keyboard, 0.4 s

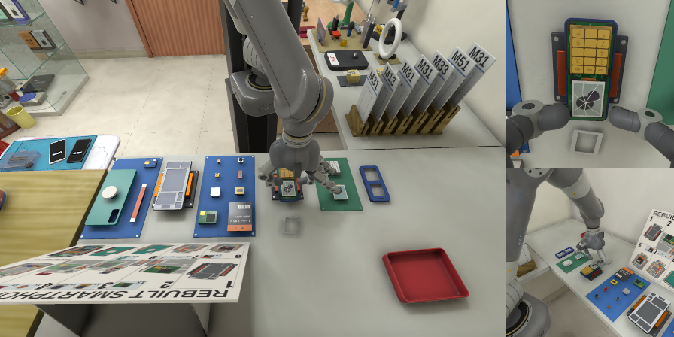R 82 526 337, 1 100 -1, 100 -1 0, 37, tips 0 -32 158, 30 120 161, 0 29 160, -30 120 161. Base. Camera 586, -3 80 60, 100 4 0

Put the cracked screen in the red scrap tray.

> f3 index 0 1 0 ring 0 1 0
